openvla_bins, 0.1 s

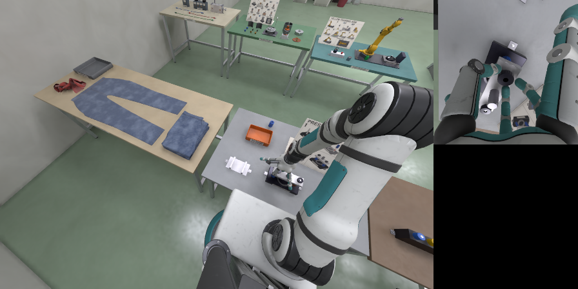R 370 153 865, 0 51 86, 81 -51 30, 38, tips 0 -27 146, 111 -36 131, 16 22 146, -16 22 146, -111 -36 131. Base. Camera 1790, 0 -51 -86

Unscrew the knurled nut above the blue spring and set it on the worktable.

128 129 129 129 145 156 53 128 131 128 128 128 128 126 126 128 130 125 128 128 128 128 128 128 128
